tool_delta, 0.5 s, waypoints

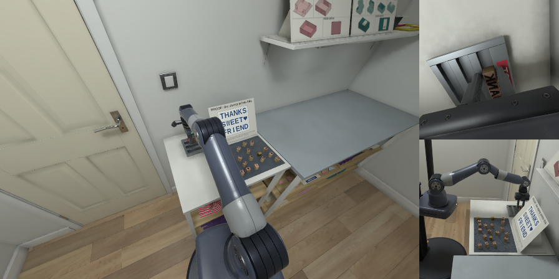R -129 659 664, 0 100 1, -38 -1 92, 30. Base. Camera 702, 0 70 71, 100 0 0

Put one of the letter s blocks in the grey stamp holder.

R431433466500500513504 B500500500
